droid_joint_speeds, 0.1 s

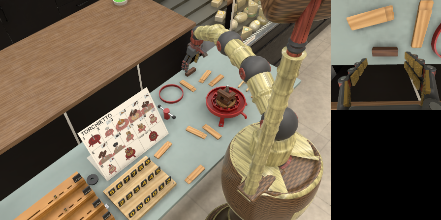R joints 23 71 17 35 8 46 -35, 835 -314 74, 21 2 -98, -11 99 0, 96. Torso joints 419. Base. Camera -261 724 1415, 52 -38 -76, -64 -76 -5

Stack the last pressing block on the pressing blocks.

[0.00, 0.00, 0.00, 0.00, 0.00, 0.00, 0.00, 0.27, 0.000, 0.000, 0.000, 0.00]
